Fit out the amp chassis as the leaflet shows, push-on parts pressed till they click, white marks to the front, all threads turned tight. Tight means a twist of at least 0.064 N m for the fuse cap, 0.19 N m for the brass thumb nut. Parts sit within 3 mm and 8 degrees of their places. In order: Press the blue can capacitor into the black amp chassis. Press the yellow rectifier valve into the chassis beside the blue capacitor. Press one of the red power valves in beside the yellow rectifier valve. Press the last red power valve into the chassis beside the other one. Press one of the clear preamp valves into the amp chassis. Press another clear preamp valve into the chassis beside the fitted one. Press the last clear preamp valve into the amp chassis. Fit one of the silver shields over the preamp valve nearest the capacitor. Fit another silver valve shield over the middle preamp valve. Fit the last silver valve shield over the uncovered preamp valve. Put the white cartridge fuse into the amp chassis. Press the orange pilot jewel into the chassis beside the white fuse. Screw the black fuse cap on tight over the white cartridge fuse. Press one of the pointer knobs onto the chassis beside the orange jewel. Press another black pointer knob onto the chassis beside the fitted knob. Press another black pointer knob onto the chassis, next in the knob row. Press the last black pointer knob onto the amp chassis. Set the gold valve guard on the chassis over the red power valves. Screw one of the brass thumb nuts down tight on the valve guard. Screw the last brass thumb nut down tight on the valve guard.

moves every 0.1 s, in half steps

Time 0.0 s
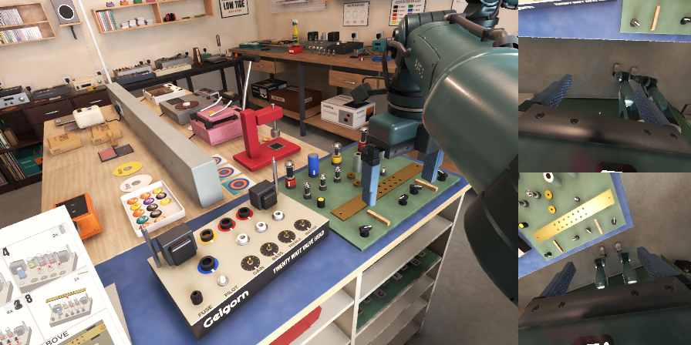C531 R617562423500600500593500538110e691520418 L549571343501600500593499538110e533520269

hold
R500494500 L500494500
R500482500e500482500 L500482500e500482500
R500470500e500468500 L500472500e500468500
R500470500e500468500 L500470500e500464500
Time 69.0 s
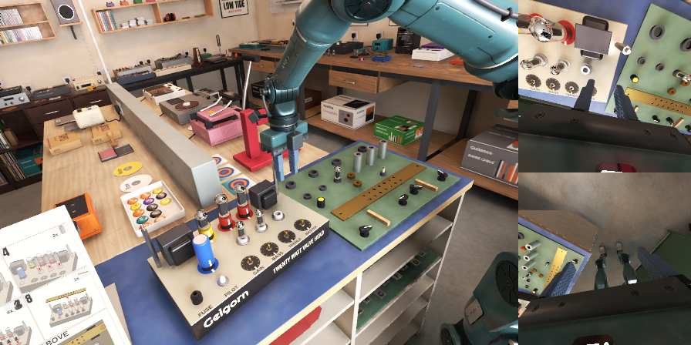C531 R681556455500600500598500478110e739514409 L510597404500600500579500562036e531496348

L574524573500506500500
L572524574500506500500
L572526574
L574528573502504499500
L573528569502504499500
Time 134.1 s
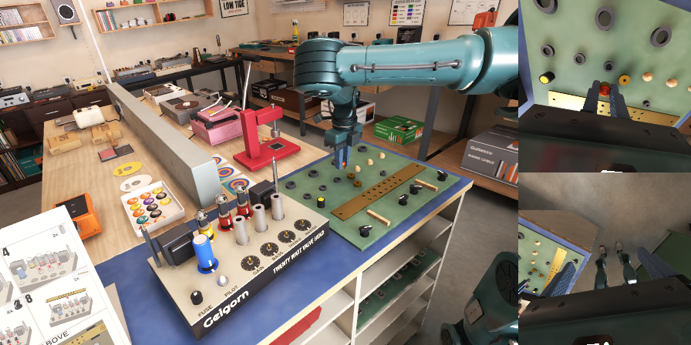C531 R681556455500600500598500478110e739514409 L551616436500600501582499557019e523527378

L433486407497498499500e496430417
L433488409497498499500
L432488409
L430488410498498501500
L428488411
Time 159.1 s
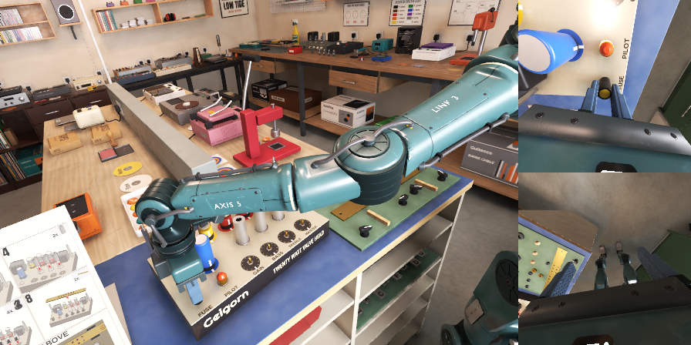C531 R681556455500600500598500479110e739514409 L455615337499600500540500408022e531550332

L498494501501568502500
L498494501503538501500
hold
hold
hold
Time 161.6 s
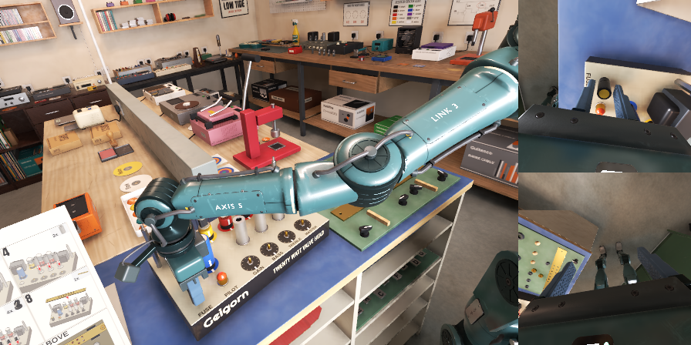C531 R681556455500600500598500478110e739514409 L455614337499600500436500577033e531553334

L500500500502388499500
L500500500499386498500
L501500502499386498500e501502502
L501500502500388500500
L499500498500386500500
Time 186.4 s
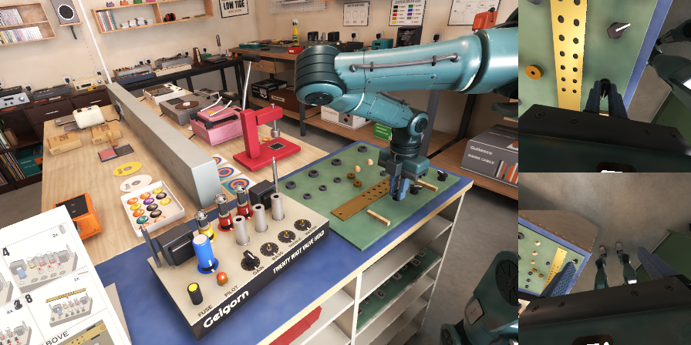C531 R681556455500600500598500478110e739514409 L580624407501600499554499416014e523531379

L401470472500460500500e488428388
L399472466500454500500e500434385
L401474461500450500500
L402474457500444500500
L403474456501440502500
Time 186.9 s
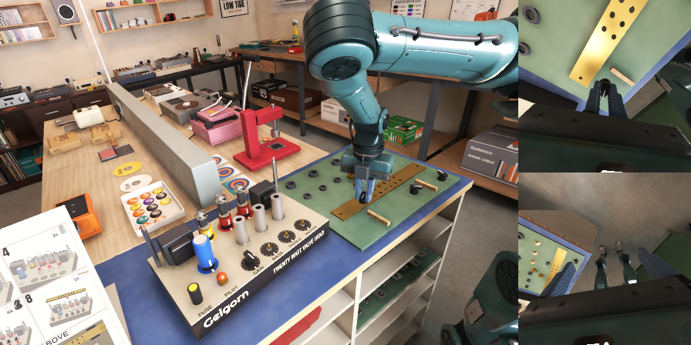C531 R681556455500600500598500478110e739514409 L554617397501600500586499449014e524513351

L405474455501438502500e531456418
L404476453500436500500e533466428
L406476451500436500500e533470434
L405476449498436501500e532476443
L407478450500436500500e529484451
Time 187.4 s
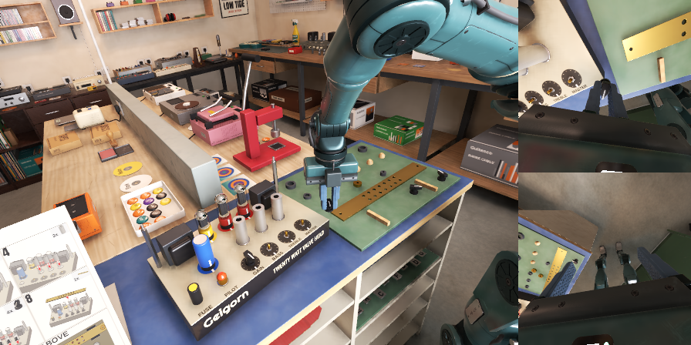C531 R681556455500600500598500478110e739514409 L529611385500600500600500505014e533503332

L407480448500438500500e524490459
L408480446500442500500e520496465
L408484446498446501500e514504472
L408488446498450501500e509510479
L409498449500458500500
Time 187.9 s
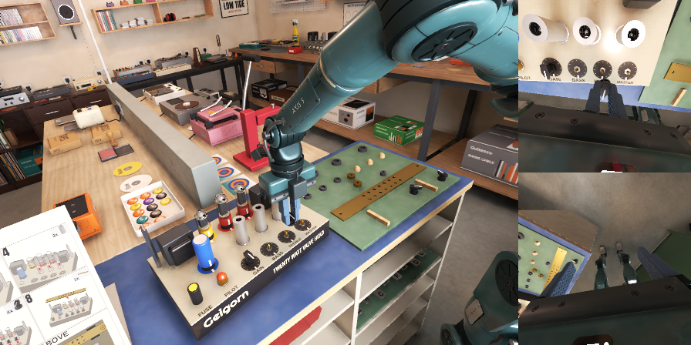C531 R681556455500600500598500478110e739514409 L504607371501600500585500552014e537504323

L416508455500466500500
L441520468501480502500
L466526482499490503500
L487518495
L497506499
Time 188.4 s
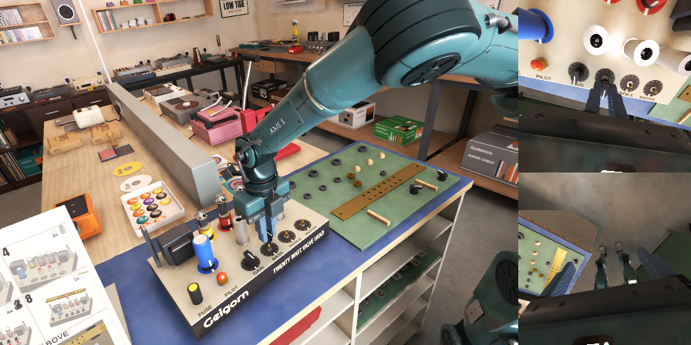C531 R681556455500600500598500478110e739514409 L493611365500600500577500564014e535509323

hold
hold
L500500500
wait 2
L500502500
L500508500501500497500
L500512500
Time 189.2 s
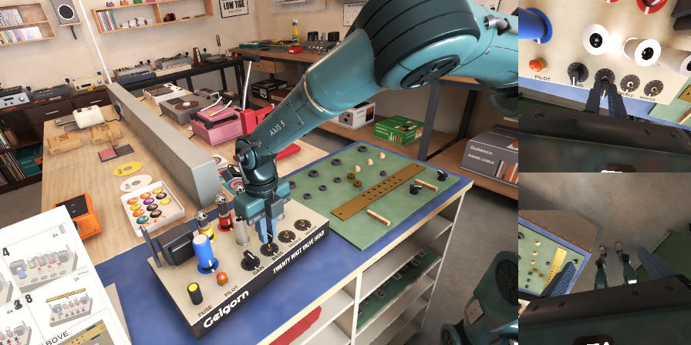C531 R681556455500600500598500478110e739514409 L493612365501600500577499563014e535510323

L500512500
L500512500
L500512500
L500512500
L500512500
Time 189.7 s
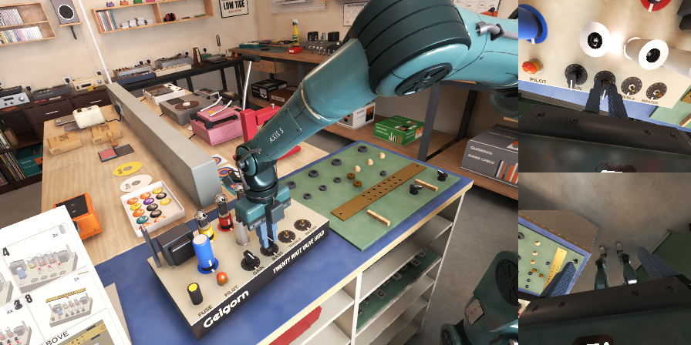C531 R681556455500600500598500479110e739514409 L493615365501600500577499563014e534511324

L500512500
L500512500
L500512500
L500512500
L500514500
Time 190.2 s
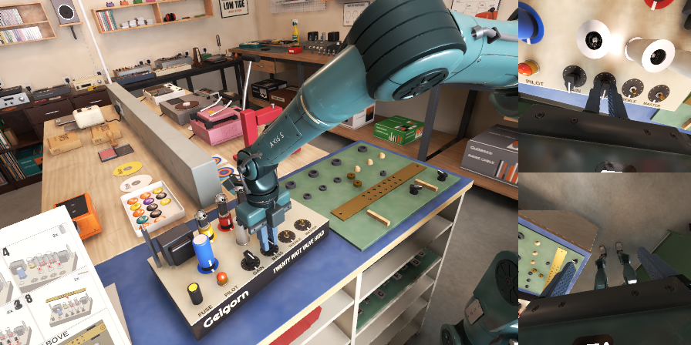C531 R681556455500600500598500478110e739514409 L493617365500600500577499563014e533513325

L500518500
L500524500
L498502501
hold
hold
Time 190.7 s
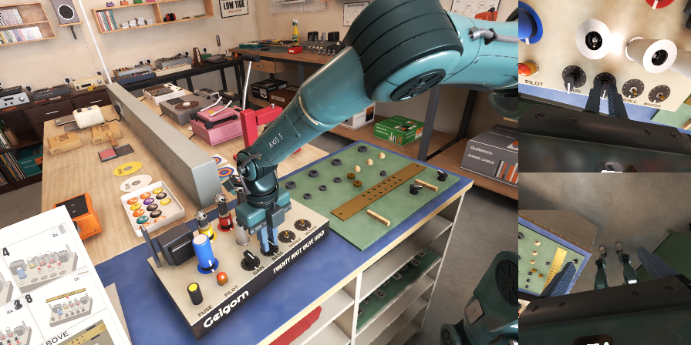C531 R681556455500600500598500479110e739514409 L493618365501600500577499563014e533513325

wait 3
L500498500
L500496500
hold
hold
L500496500500500500510
L500498500500500500508
hold
hold
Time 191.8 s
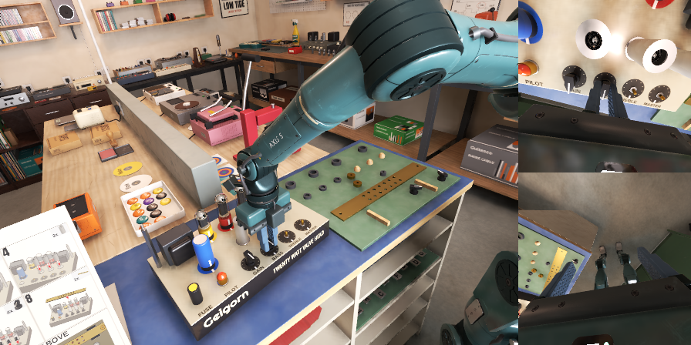C531 R681556455500600500598500478110e739514409 L493618365501600500577499563014e533513325

hold
hold
hold
L500502500
hold
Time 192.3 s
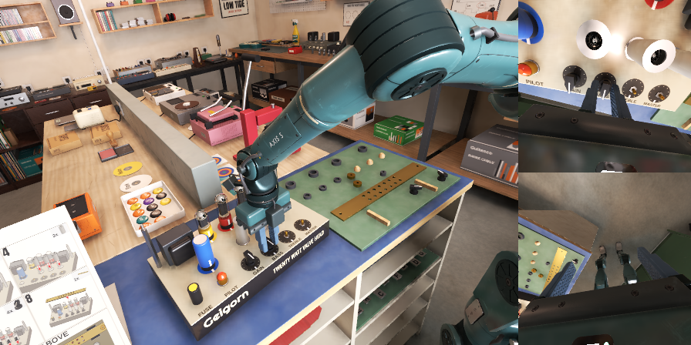C531 R681556455500600500598500478110e739514409 L493617365501600500577499563022e533513325

hold
hold
L500478500
L503454501
L516432508
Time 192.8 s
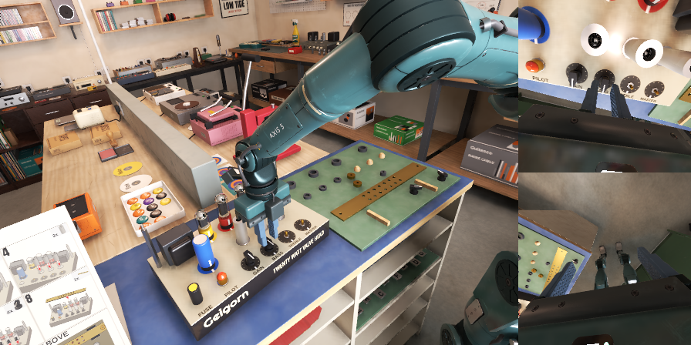C531 R681556455500600500598500478110e739514409 L493611365501600500577499563022e535510324

L535424522500496500508
L560442540500494500500
L578470556500492500500
L588494565500490500500
L589506567500488500500
